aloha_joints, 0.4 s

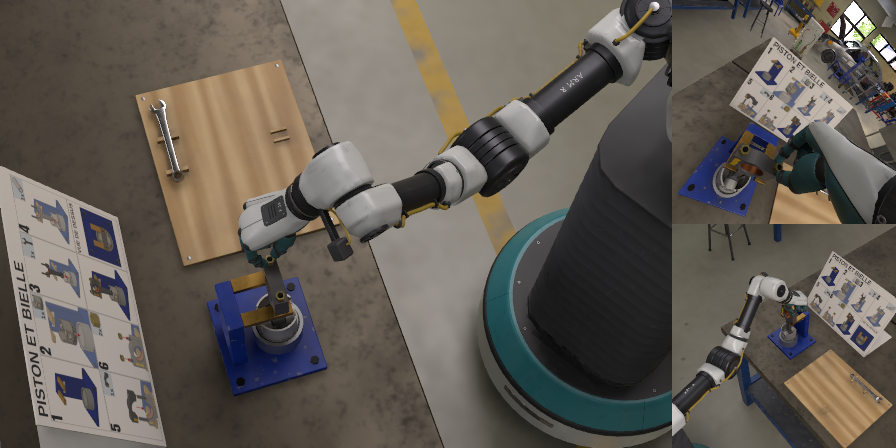R joints 76 9 54 -13 -91 23, 698 -377 231, 0 0 -100, 81 -58 0, 0, tips 9 37 125, 21 57 126, 7 45 70, -10 41 62, -22 41 56. Torso joints 271. Base. Camera 1172 132 1751, -34 -28 -90, -67 74 3
[1.326, 0.164, 0.944, -0.228, -1.590, 0.407, 0.00, 0.009, 0.037, 0.125, 0.021, 0.057, 0.126, 0.007, 0.045, 0.070, -0.010, 0.041, 0.062, -0.022, 0.041, 0.056, 0.271, 0.000, 0.000, 0.000]

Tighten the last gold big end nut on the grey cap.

[1.326, 0.163, 0.944, -0.229, -1.591, 0.407, 0.00, 0.017, 0.045, 0.122, 0.017, 0.048, 0.123, 0.007, 0.045, 0.069, -0.010, 0.041, 0.062, -0.021, 0.041, 0.056, 0.271, 0.000, 0.000, 0.000]
